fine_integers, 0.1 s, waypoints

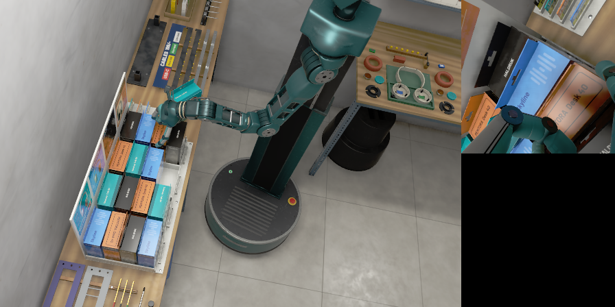R 327 -461 182, 13 -51 -85, -21 82 -53, 110, tips 0 26 99, 71 41 152, -70 41 152. Base. Camera 1162 0 1594, -52 -9 -85, -41 90 15
32708,-46113,18177,-3697,29311,-8396,10995,0,2608,9905,7145,4125,15244,-7036,4062,15201,0,0,0

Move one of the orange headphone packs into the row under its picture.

32578,-45747,22167,-3704,29303,-8382,10968,0,2577,9884,7026,4072,15313,-7064,4078,15156,8,0,-5
